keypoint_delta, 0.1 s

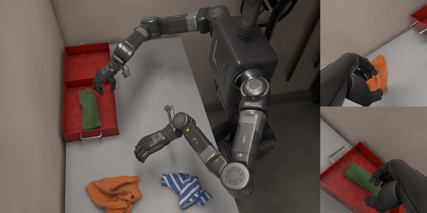R -238 1051 914, 1 100 0, -95 1 -30, 29, tips 15 25 125, 21 69 125, 4 69 125, -13 69 122, -28 71 109. L -60 1112 631, -28 95 -10, 89 30 34, 32, tips 15 -25 124, 21 -72 125, 4 -72 125, -13 -73 122, -28 -75 110. Base. Camera 1234, 0 79 62, 100 0 0

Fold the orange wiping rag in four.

R500500500495500499504500502t501500500i500500500m500500500r500500500l500500500 L512530490482498490481484482t499503500i500499500m500499500r500500500l500500500
